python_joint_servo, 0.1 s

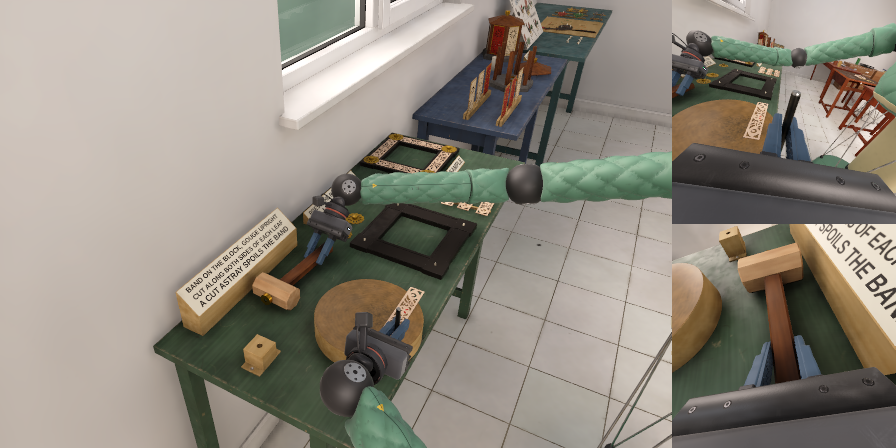R joints 62 15 -61 59 -81 62 -60, 988 82 808, 5 77 -63, 100 -6 0, 30. L joints 13 59 -13 111 -43 69 -74, 635 324 949, -2 -99 -17, -100 2 0, 8. Torso joints 627. Base. Camera 376 1005 1688, 42 -71 -57, -86 -50 -1
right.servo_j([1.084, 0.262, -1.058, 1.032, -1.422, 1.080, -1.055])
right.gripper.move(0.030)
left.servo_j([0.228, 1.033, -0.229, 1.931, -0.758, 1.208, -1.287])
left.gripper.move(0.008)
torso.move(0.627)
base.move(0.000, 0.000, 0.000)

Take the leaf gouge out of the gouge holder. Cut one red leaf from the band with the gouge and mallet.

right.servo_j([1.087, 0.261, -1.067, 1.030, -1.431, 1.083, -1.053])
right.gripper.move(0.020)
left.gripper.move(0.000)
